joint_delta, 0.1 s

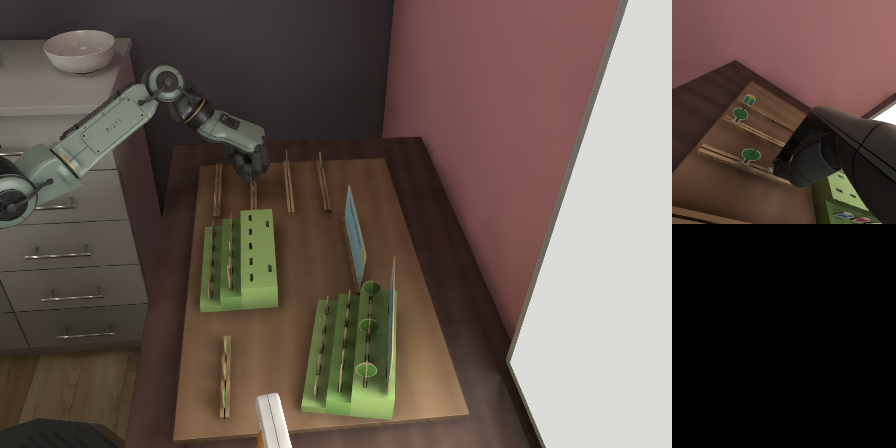R joints 11 14 98 -31 -80 46, 636 -207 67, 9 -10 -99, 50 -86 13, 0, tips 19 46 149, 23 60 150, 8 52 83, -13 49 74. Torso joints 719. Base. Camera -143 -947 797, 65 43 -63, 58 -82 3

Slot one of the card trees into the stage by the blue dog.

R511507552510454461500t502514495i501493496m500500496r500501497 B500500500
